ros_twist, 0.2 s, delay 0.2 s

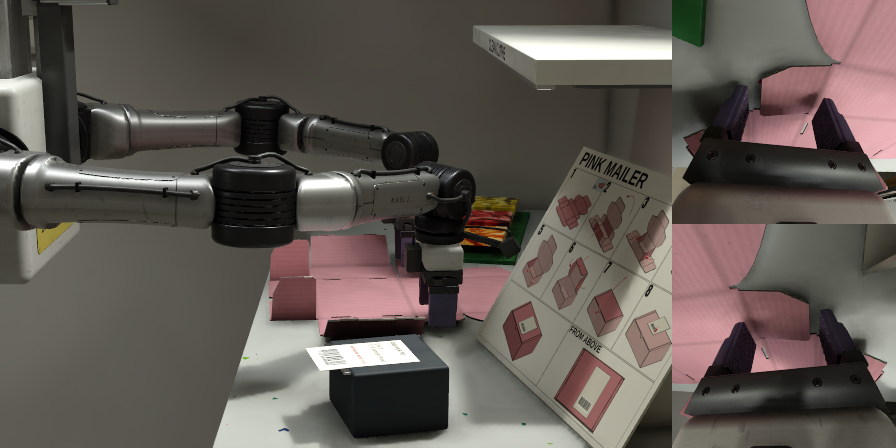R 650 -70 29, -1 7 -100, 9 -99 -7, 74. L 626 220 29, 0 -8 -100, 8 -99 8, 74. Base. Camera 528 -1614 502, -1 97 -22, 100 1 0

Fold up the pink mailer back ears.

right_twist: {linear: {x: 0.000, y: 0.000, z: 0.000}, angular: {x: 0.00, y: 0.00, z: 0.00}}
right_gripper: {position: 0.074}
left_twist: {linear: {x: 0.000, y: 0.000, z: 0.000}, angular: {x: 0.00, y: 0.00, z: 0.00}}
left_gripper: {position: 0.074}
cmd_vel: {linear: {x: 0.000, y: 0.000}, angular: {z: 0.00}}
